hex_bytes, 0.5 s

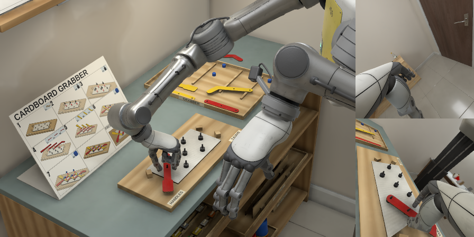R -71 1106 1310, 3 100 -1, 100 -3 5, 16, tips 15 27 134, 16 71 136, 7 48 69, -11 46 61. L 94 680 741, 0 100 1, 72 -1 70, 104, tips 9 10 133, 25 -112 135, 6 -113 135, -11 -113 131. Base. Camera 1159, -2 58 82, 100 4 0

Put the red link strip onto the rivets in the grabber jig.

98D8DC5D880B7FBA07D6E7FF8148008008008007FA8058458017EA84E800800800800800800000800800800800800800800800800800800800800800800
